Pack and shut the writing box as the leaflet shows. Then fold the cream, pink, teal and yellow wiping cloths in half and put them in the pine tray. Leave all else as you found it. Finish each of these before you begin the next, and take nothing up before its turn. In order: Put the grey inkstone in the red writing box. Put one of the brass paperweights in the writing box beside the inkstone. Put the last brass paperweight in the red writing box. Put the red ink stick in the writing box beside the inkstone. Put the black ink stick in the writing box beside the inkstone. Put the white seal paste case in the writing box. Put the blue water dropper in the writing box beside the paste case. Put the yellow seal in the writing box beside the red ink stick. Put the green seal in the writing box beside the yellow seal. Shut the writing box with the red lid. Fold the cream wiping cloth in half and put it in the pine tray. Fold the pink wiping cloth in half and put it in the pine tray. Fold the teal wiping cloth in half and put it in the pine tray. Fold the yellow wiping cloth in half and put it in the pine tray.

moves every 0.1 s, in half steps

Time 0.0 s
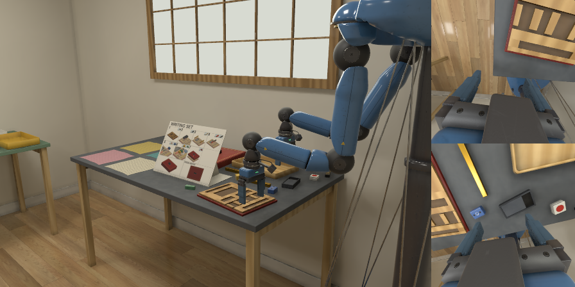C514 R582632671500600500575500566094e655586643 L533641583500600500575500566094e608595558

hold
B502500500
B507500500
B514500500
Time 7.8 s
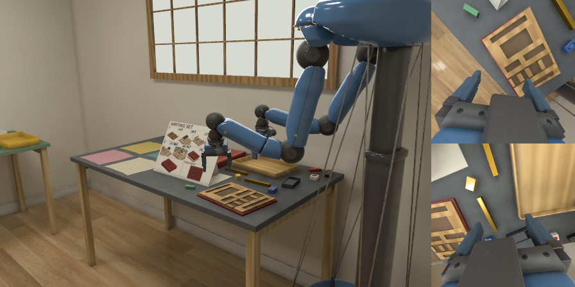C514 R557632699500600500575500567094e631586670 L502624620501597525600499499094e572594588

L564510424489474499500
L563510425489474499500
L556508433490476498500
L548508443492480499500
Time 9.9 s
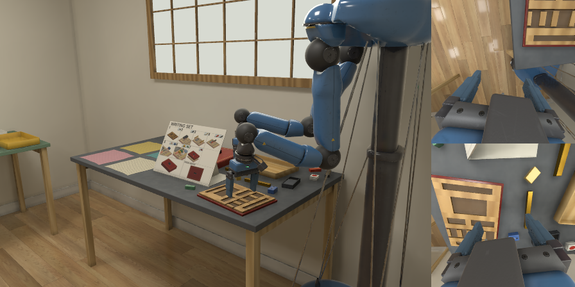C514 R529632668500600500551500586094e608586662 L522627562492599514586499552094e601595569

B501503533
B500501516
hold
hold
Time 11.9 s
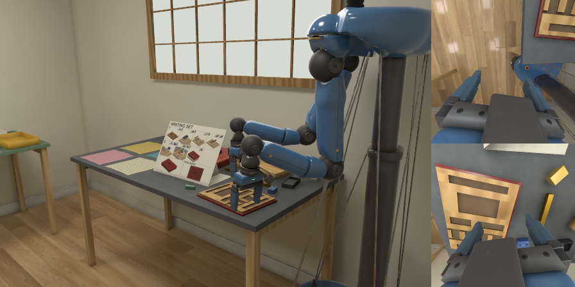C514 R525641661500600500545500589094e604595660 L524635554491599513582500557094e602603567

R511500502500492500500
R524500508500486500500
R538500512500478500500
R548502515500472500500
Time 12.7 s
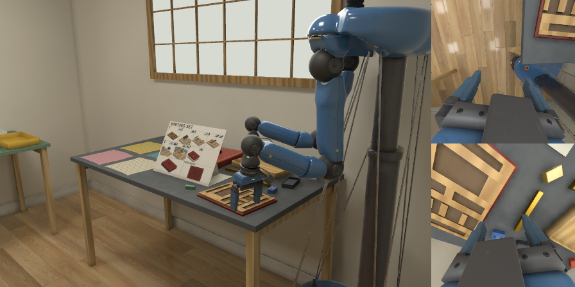C514 R544641666499600500506500600080e620601661 L525635554491599513582499557094e602603567

R557502518500466500500
R557502516501466497500
R557502516501464497500
R557502518500464500500
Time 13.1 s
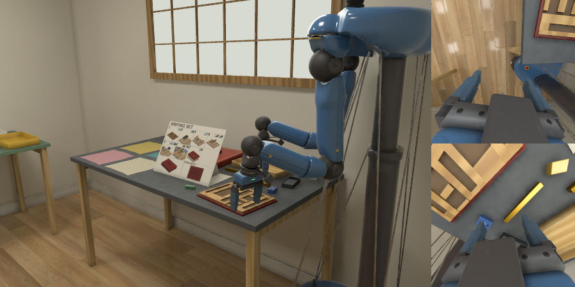C514 R555642670500600500482500598080e631603661 L525635554491599513582499557094e602603567

R557502518500466500500
R557502518500466500500
R557502516500464500500
R557502516502464499500
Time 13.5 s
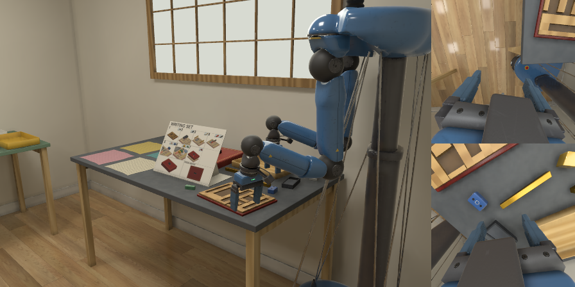C514 R569642674499600500453500588080e644604660 L525635554491599513582499557094e602603567

R557502518502464499500
R557502518499464498500
R557502516499466498500
R557502516500466500500
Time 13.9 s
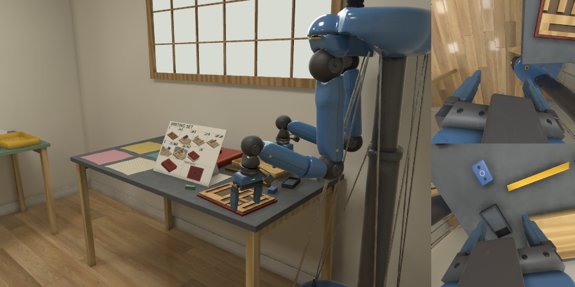C514 R582643678500600500431500573080e655603657 L525635554491599513582499557094e602603567

R557502516500464500500
R552500515502466499500
R545500514502472499500
R533502509500480500500
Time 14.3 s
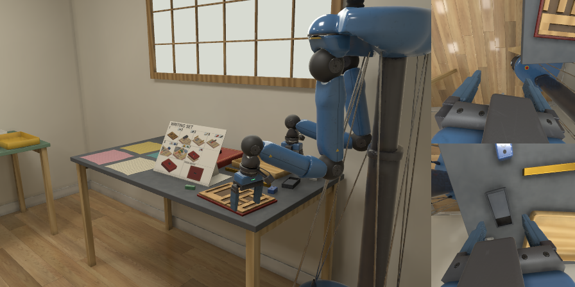C514 R592643681500600500416500555080e664601651 L525635554491599513582499557094e602603567

R519502506500488500500
R508500504502494499500
R503500501
hold
hold
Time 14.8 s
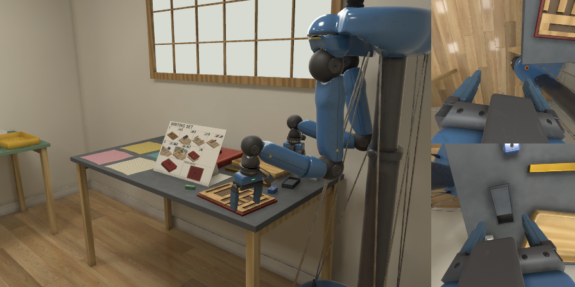C514 R594643681500600500414500551080e666600650 L525635554491599513582499557094e602603567

R499504498
R499512496
R495524493498500501500
R492536490
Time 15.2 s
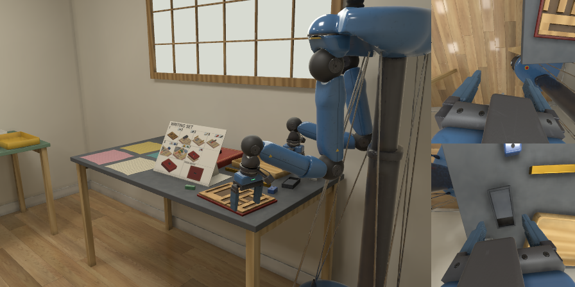C514 R593647680500600500414500551080e666600650 L525635554491599513582500557094e602603567

R492546490
R492550490
R495546493
R499540498
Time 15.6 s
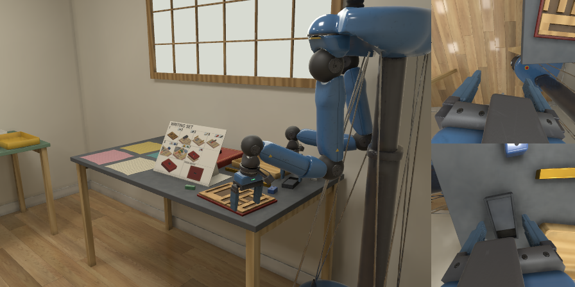C514 R592657679500600500414500551080e667600651 L525635554491599513582499557094e602603567

R500530500
R500518500
hold
hold
hold
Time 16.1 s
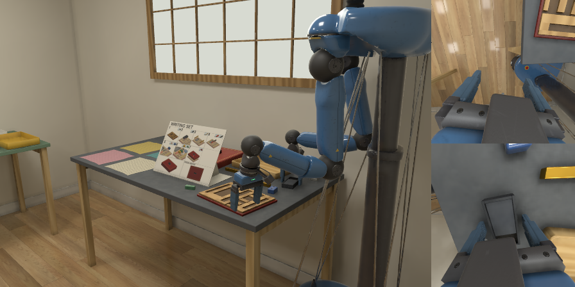C514 R592661679500600500414500551080e667600651 L525635554491599513582499557094e602603567

R500500500
R500500500500500500460
R500500500500500500460
R500500500500500500460
hold
R500498500500500500460
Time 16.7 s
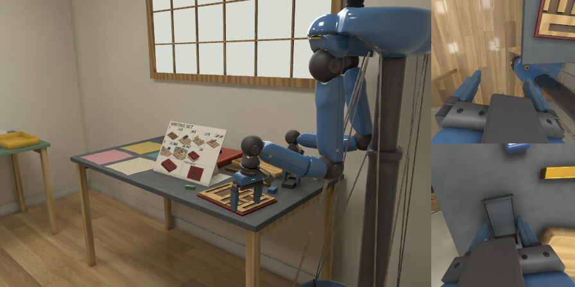C514 R592661679500600500414500551058e667600651 L525635554491599513582499557094e602603567

R500498500500500500490
R500498500500500500490
R500498500500500500490
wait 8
R500488500
R500476500
R500458500
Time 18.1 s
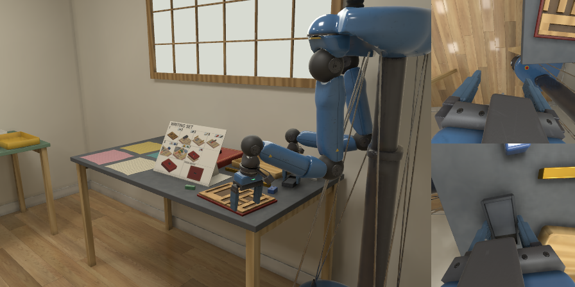C514 R592659679500600500414500551058e667600651 L525635554491599513582499557094e602603567

R495444498
R470446487500504500500
R446460479500506500500
R429478474499508498500
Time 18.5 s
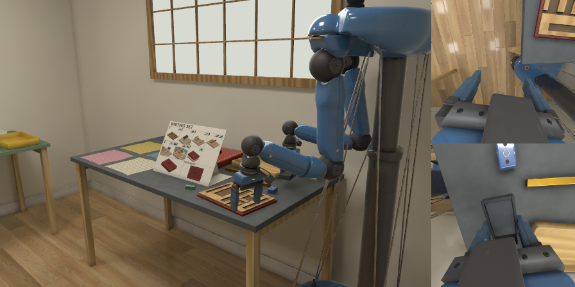C514 R586649676500600500415500553058e662602654 L525635554491599513582500557094e602603567

R422492472499508498500
R422498470500508500500
R424498470499510503500
R424496470499510503500
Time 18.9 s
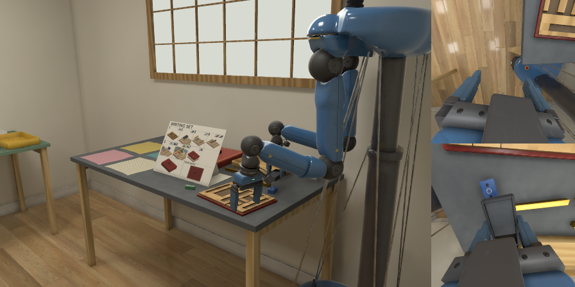C514 R569648670500600500419500559058e647604659 L524636555491599513582500557094e602603567

R424496470500508500500
R422498470500508500500
R422498472500510500500
R422496472498510501500
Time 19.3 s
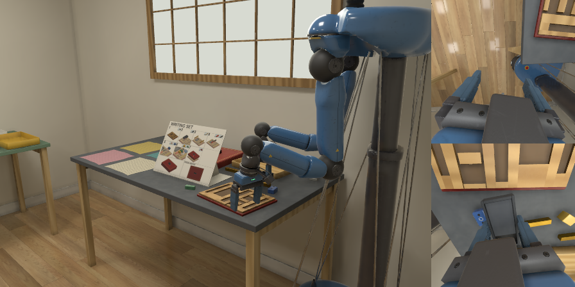C514 R551648663501600500424501565058e630603660 L525635554491599513582500557094e602603567

R422496470499508503500
R424496470501508502500
R424496470500508500500
R424496472500508500500
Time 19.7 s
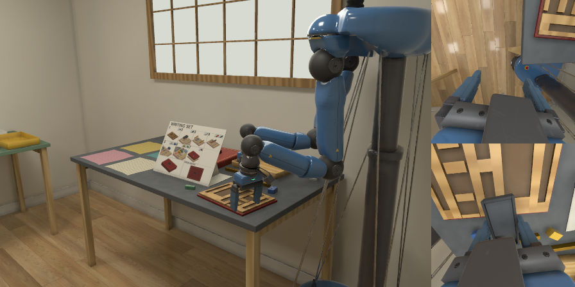C514 R536648658501600500427500569058e613599659 L525635554491599513582500557094e602603567

R424496472501510502500
R422498472501510502500
R426500471498508501500
R441512476498506501500
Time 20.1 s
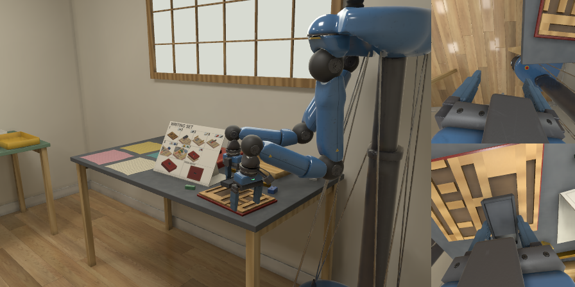C514 R517649651501600500433501574058e596591657 L524636554491599513582500557094e602603567

R460526484501504502500
R480528492501502502500 L502498499
R495520498
R503508501
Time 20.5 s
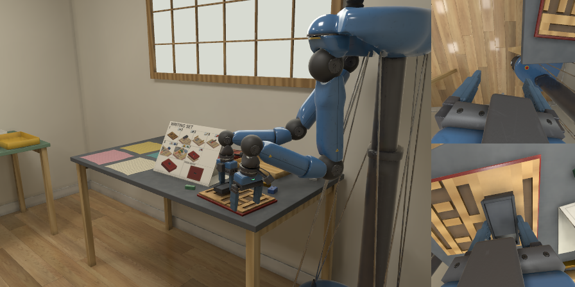C514 R511654648500600500435500576058e591587655 L524635554491599513582499557094e602603567

hold
hold
hold
hold
R500500500
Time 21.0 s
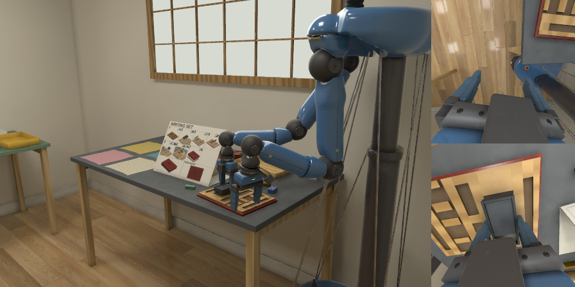C514 R512655648500600500435500576058e591588655 L524635554491599513582499557094e602603567

R500502500
R500504500
R500504500
R500504500
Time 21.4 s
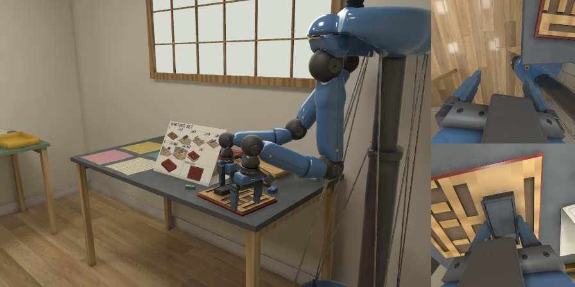C514 R511656649500600500435500576058e591587655 L525635554491599513582499557094e602603567

R500504500
R500506500
R500506500
R500496500
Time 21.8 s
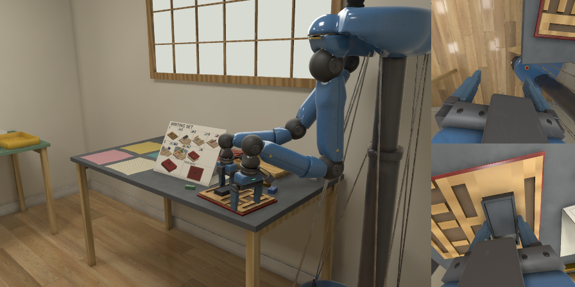C514 R511657648501600501435500576058e590587655 L525635554491599513582500557094e602603567

hold
hold
hold
hold
hold
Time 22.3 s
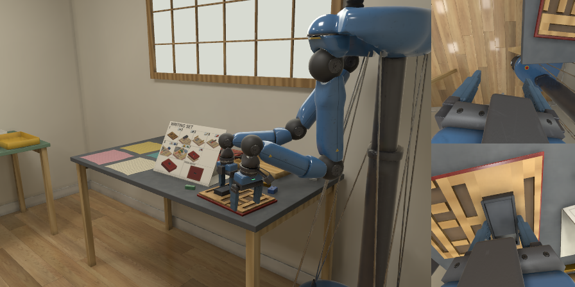C514 R511657649500600500435500576058e590587655 L525635554491599513582499557094e602603567

hold
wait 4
R500500500
R500502500
R500502500
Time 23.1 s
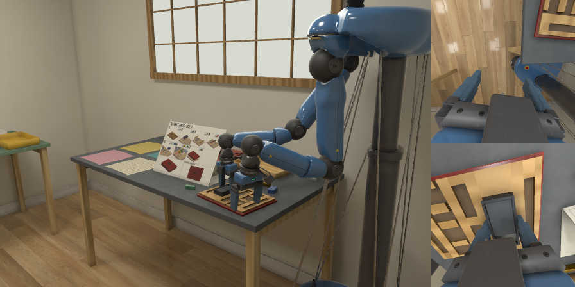C514 R511657649500600500435500576058e590587655 L525635554491599513582499557094e602603567

R500504500
R500506500
R500498500500500500500
hold
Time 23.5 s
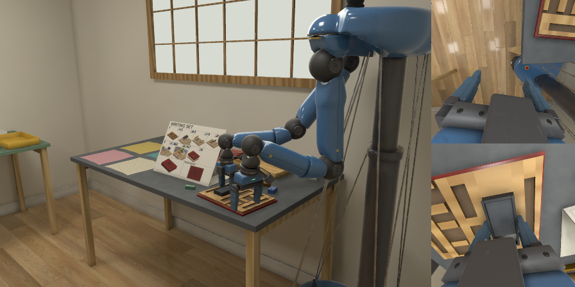C514 R511657649501600501435500576058e589587655 L525635554491599513582499557094e602603567

R500496500
hold
hold
hold
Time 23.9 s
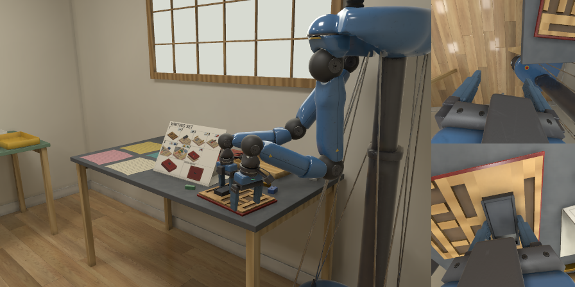C514 R511657649501600501435500576058e590587655 L525635554491599513582499557094e602603567

R500496500498500501500
R499496498
R499496498
hold
hold
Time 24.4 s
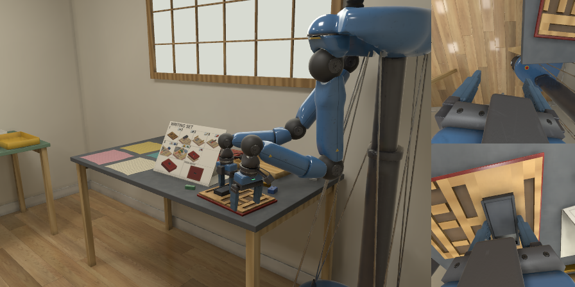C514 R511657648501600500435501576058e590587655 L525635554491599513582499557094e602603567

hold
R500498500
R500500500
R500502500
R500502500
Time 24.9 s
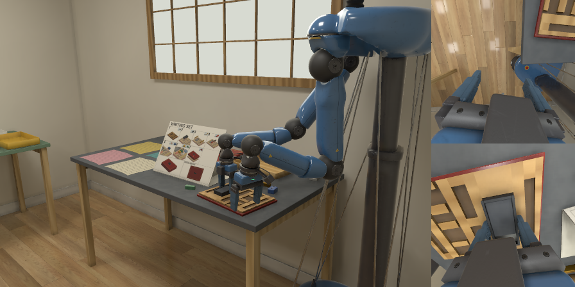C514 R511658648501600500435501576058e590587655 L525635554491599513582499557094e602603567

R502502499
R502502499
R502504499
hold
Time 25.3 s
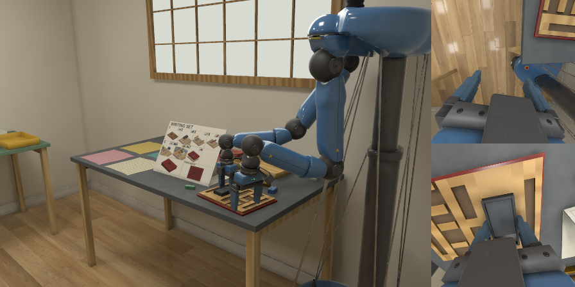C514 R511658648499600500435500576058e590587655 L525635554491599513582500557094e602603567

R500498500
hold
hold
R502498499500500500500
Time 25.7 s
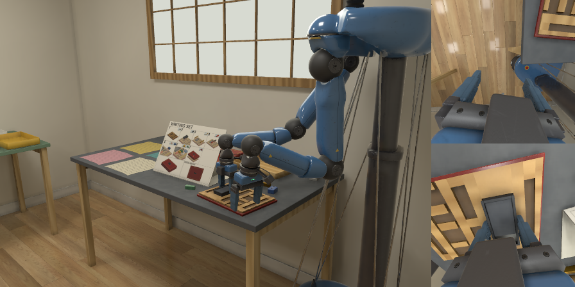C514 R511658648500600500435500576058e590587655 L525635554491599513582499557094e602603567

hold
hold
R500500500500500500512
hold
hold
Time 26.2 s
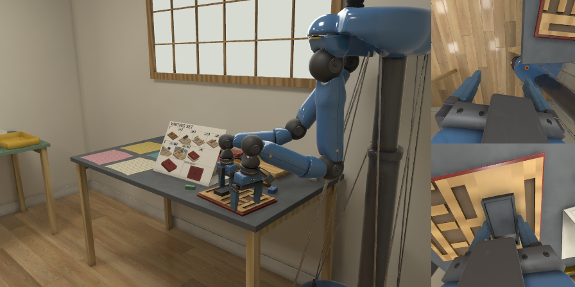C514 R511658648499600499435500576058e590587655 L525635554491599513582500557094e602603567

hold
hold
hold
hold
hold
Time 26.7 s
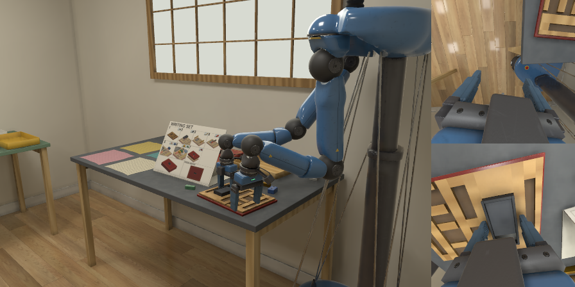C514 R511658648500600500435500576070e590587655 L525635554491599513582499557094e602603567

R502490499
R502478499500500500465
R506464504
R512454511500502500500
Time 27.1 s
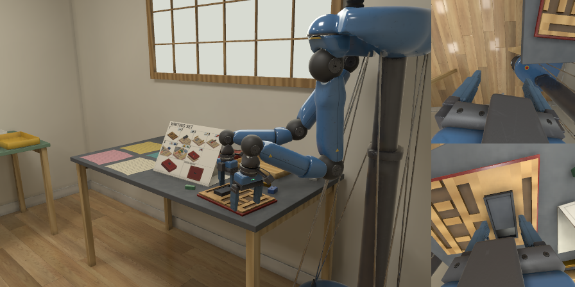C514 R512652649500600500435500576059e591588656 L525635554491599513582499557094e602603567

R518464515499516498500
R522482520499528498500
R528494524502534499500
R531498527502534499500
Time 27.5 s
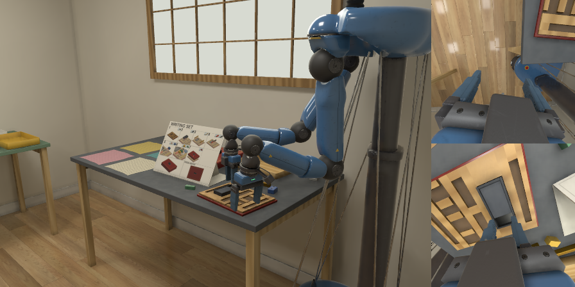C514 R517648654500600500452500588035e596591657 L525635554491599513582499557094e602603567

R533498528500534500500
R534498530500534500500
R534500530500534500500
R533500528500534500500
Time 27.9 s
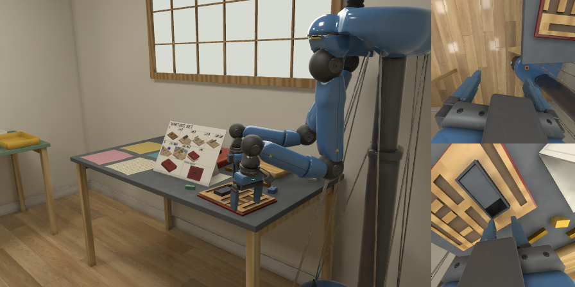C514 R525648660500600500477500597035e604595660 L525635554491599513582499557094e602603567

R533500528500534500500
R534500530500534500500
R534500530501536497500
R533500528501534497500
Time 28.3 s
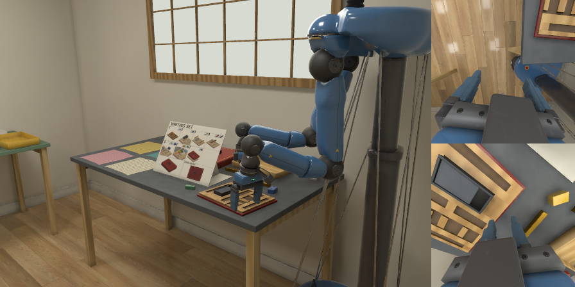C514 R532648667500600500504500600035e610598662 L525635554491599513582499557094e602603567

R533500528500534500500
R536500530500534500500
R534500530500534500500
R534500530500534500500
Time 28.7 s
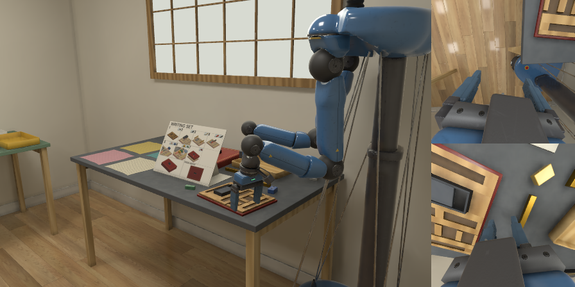C514 R540648673500600500530500596035e617600663 L525635554491599513582499557094e602603567

R534500530500534500500
R533500528502534499500
R531500527502534499500
R528500526500532500500
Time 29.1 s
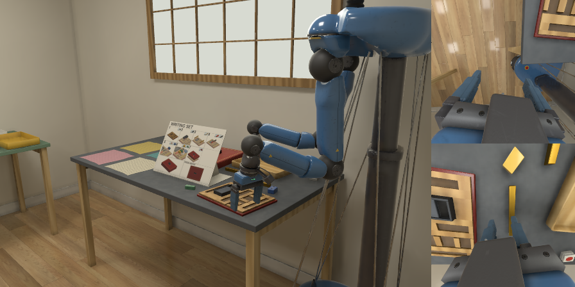C514 R546648679500600500551500586035e623602664 L525635554491599513582499557094e602603567

R527506522500528500500
R522510520500520500500
R513516512500510500500
R505516502
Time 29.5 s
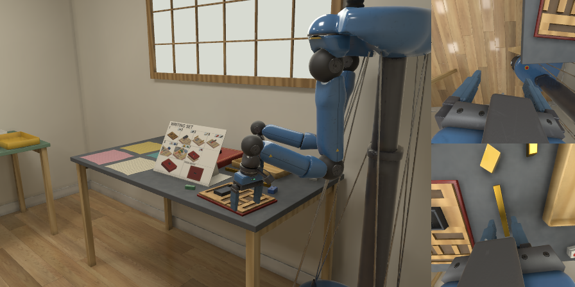C514 R551651683500600500564500577035e627603664 L525635554491599513582500557094e602603567

R502510499
R500504500
hold
hold
R503504497
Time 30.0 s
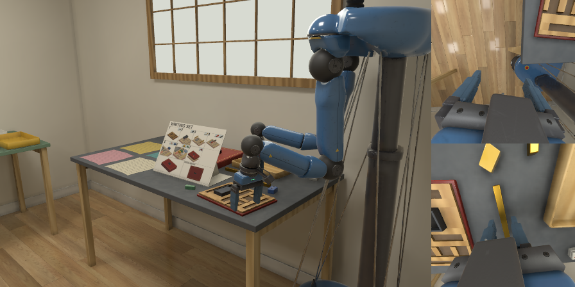C514 R551652683500600500564500577035e628603664 L525635554491599513582499557094e602603567

R506510494
R512518492
R513524489
R510526492
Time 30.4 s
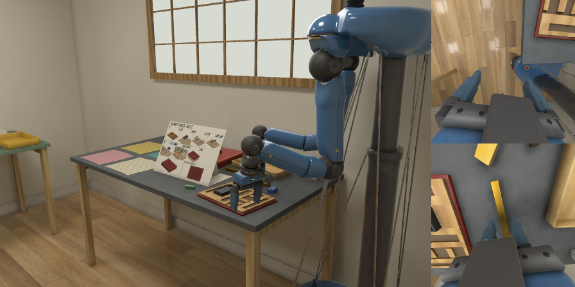C514 R553656681500600500564500577035e630603663 L525635554491599513582499557094e602603567

R507526495
R503524497
R499518498
R500508500
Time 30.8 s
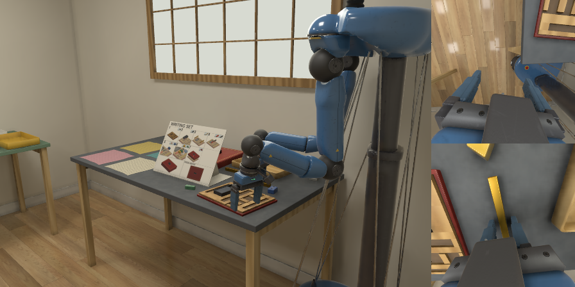C514 R554661681500600500564500577035e631603662 L525635554491599513582500557094e602603567

hold
hold
hold
R500500500500500500465
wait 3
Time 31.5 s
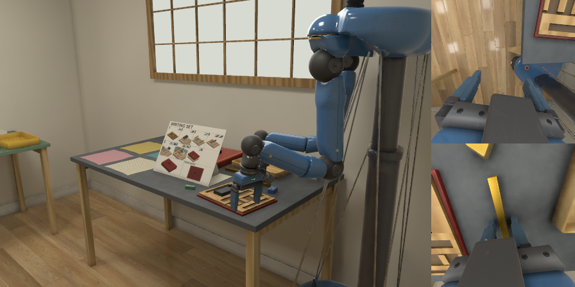C514 R554661681500600500564500577035e632603662 L525635554491599513582499557094e602603567

hold
hold
hold
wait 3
R500490500
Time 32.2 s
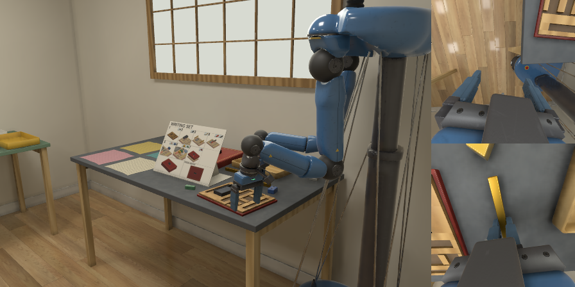C514 R554661681500600500563500577016e632603662 L525635554491599513582499557094e602603567

R500476500
R497454499
R495438498500498500500
R488444491500488500500
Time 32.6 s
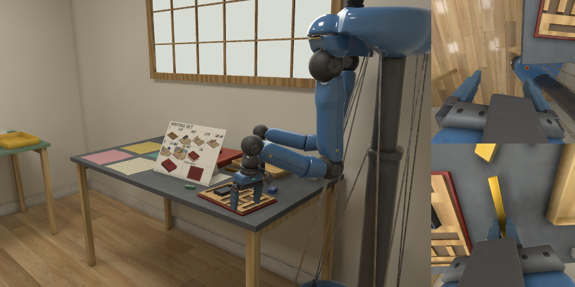C514 R553654681500600500563500577016e631603663 L525635554491599513582499557094e602603567

R481460488500478500500
R476476487500470500500
R474488486500466500500
R473494484500464500500
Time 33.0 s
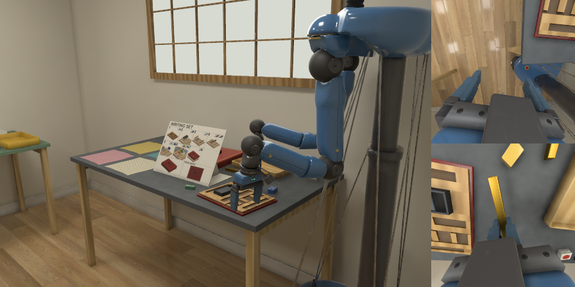C514 R549647678500600500548500588016e625602663 L525635554491599513582499557094e602603567

R472496482500464500500
R471496483501464502500
R471496483501462502500
R471496483500462500500
